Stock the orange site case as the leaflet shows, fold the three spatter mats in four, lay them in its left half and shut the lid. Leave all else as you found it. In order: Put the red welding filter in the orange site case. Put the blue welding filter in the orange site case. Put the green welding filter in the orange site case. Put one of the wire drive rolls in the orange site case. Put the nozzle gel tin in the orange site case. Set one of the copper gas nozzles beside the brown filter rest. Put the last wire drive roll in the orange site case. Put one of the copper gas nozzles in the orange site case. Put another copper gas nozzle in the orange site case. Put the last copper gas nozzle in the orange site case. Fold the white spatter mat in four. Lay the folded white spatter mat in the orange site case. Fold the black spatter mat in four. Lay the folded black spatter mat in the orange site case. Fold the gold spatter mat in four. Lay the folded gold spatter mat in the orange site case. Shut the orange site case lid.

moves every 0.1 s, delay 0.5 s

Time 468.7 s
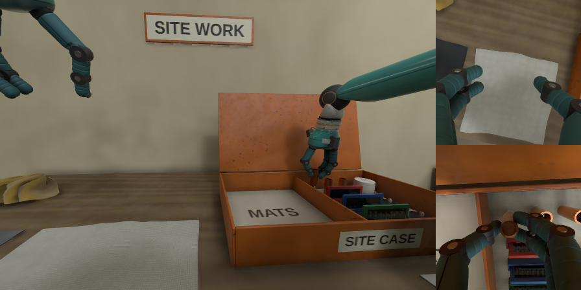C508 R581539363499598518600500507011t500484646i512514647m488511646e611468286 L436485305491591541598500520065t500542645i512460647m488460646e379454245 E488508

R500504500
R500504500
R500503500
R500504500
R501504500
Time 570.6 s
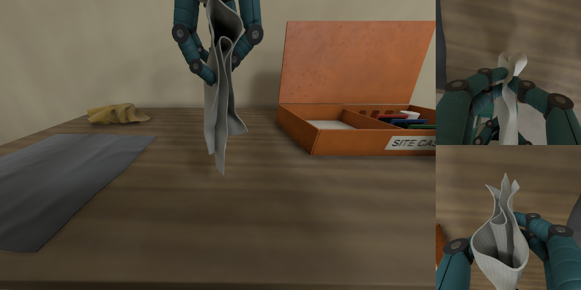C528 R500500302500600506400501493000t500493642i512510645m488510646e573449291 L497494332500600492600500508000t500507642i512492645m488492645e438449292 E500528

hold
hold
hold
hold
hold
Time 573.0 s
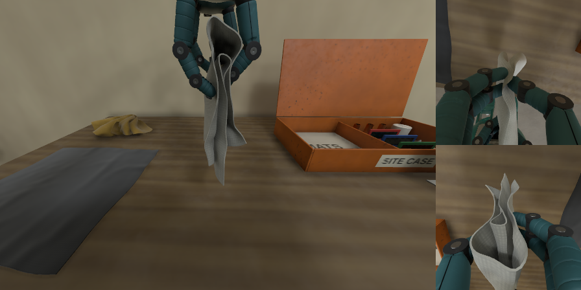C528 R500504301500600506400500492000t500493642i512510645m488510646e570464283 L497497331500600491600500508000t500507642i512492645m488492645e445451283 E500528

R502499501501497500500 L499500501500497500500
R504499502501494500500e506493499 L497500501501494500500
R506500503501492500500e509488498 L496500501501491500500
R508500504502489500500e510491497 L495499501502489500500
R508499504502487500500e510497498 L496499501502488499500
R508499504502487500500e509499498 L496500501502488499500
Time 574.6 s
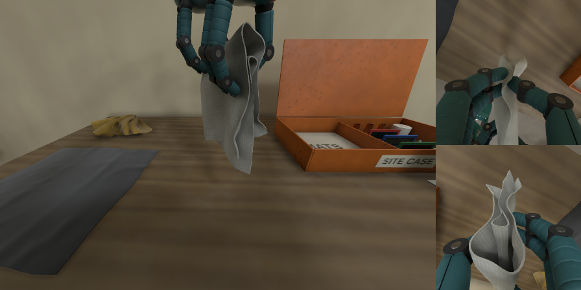C528 R507504305498599511410503456000t500493642i512510645m488510646e579461281 L493498333504600499589497545000t500507642i512492645m488492645e435450283 E500528

R506500508502488499500 L497499498502487499500
R506500508502488499500 L497500498502487498500
R506500508502487499500 L497500498502488498500
R506500509502487498500 L498500497502488498500
R506499509503488498500 L498500497502488498500
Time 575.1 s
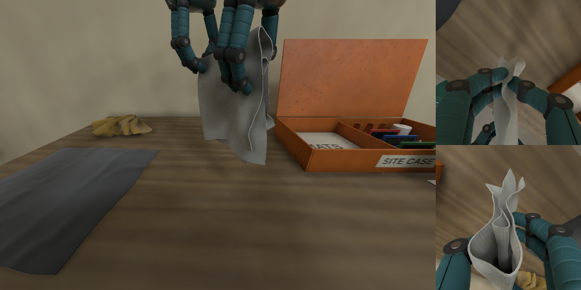C528 R512503310497599515425508434000t500493642i512510645m488510646e583461280 L491498332506600504575493566000t500507642i512492645m488492645e430450282 E500528

R505499509503488498500 L498500497502488499500
R505500508502488498500 L498500497502487499500
R505500509502488498500 L499500497502487498500
R504500509502487498500 L500500497501488497500
R503500509502487498500 L499500497501488497500
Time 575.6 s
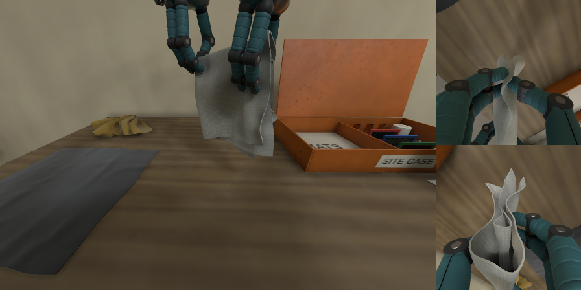C528 R515504314496598518443512419000t500493642i512510645m488510646e586462279 L490497331508599510557488581000t500507642i512492645m488492645e425450282 E500528

R504500510503488498500 L500500497502488498500
R504499510503488498500 L500500496502488498500
R503499509502488497500 L501500496502488498500t500482490
R502500509502488497500 L501500497502488497500
R502500509502489498500 L501500497502489497500
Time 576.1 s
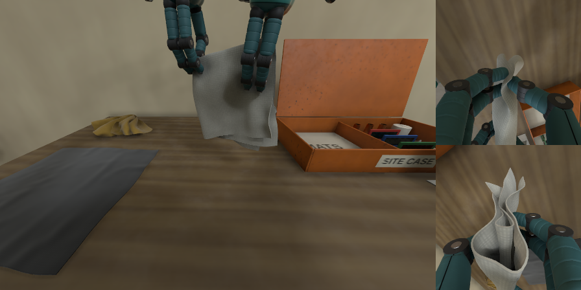C528 R518504319495598521464517408000t500493642i512510645m488510646e587462278 L489498330509598515536483592000t500507642i512492645m488493645e421449281 E500528

R502500507502491498500 L500500497501491498500
R502499505502493498500 L500500498501493499500
R501499504501495499500 L500500499501495499500
L500500499
hold
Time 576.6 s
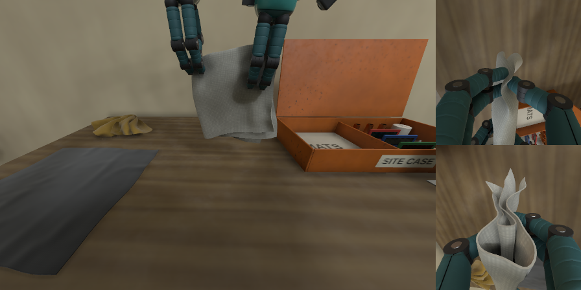C528 R520504324495597523486522403000t500493642i512510645m488510646e587461278 L489498328509597521513478597000t500507642i512492645m488492645e418448280 E500528

hold
hold
hold
hold
hold
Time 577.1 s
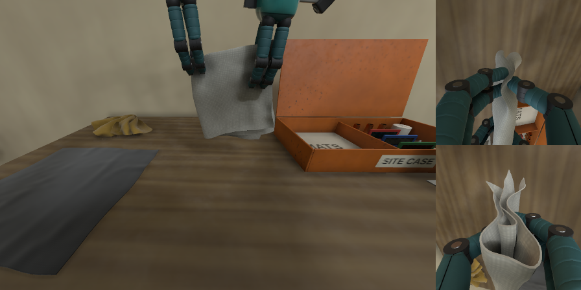C528 R520503327495597525498524403000t500493642i512510645m488510646e588461278 L489498327509597524501476597000t500507642i512492645m488492645e417448279 E500528

hold
hold
B501497500
B502494500
B504490500
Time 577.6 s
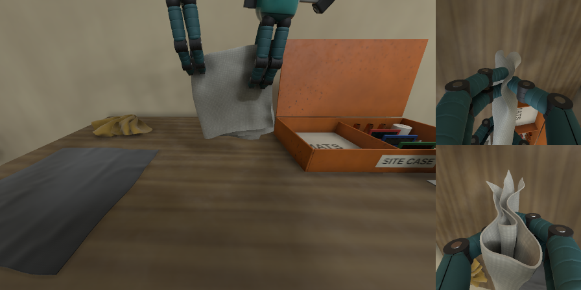C528 R520503327495597525498525403000t500493642i512510645m488510646e588461278 L489498327509597524501476597000t500507642i512492645m488492645e417448279 E500528

B505486500
B507483500
B508480500
B509476500
B510473500
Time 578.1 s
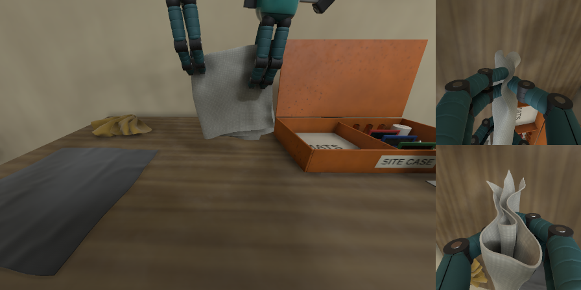C528 R520503327495597525498525403000t500493642i512510645m488510646e588461278 L489498327509597524501476597000t500507642i512492645m488492645e417448279 E500528

B511471499
B512469499
B513467500
B513465500
L501500500 B514464500
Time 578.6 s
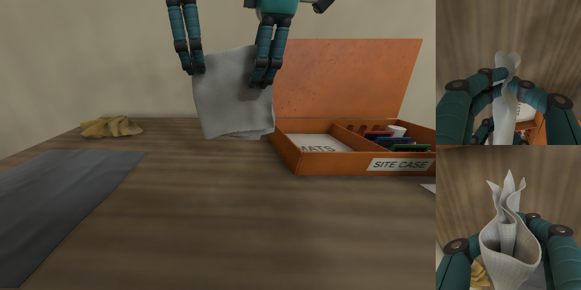C528 R520503327495597525498525403000t500493642i512510645m488510646e588461278 L489498327509597524501476597000t500507642i512492645m488492645e417448279 E500528

B514463500
B515462500
B515461499
B515461499
R500500500 B514461500
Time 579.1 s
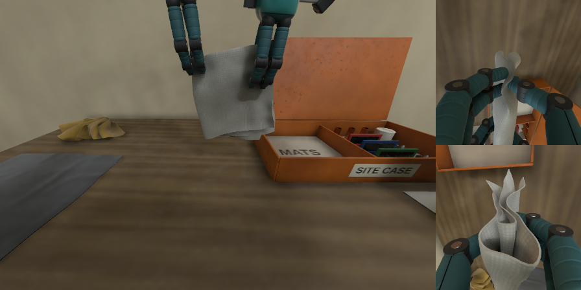C528 R520503327495597525498525403000t500493642i512510645m488510646e588461278 L489498327509597524501476597000t500507642i512492645m488492645e417448279 E500528

B514462500
B514463500
B514465500
B513466500
B512468499
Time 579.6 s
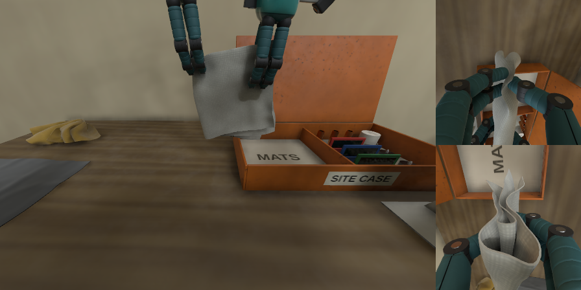C528 R520503327495597525498524403000t500493642i512510645m488510646e588461278 L490498327509597524501476597000t500507642i512492645m488492645e417448279 E500528

B511470499
B510473500
B509476500
B508479500
B507482500
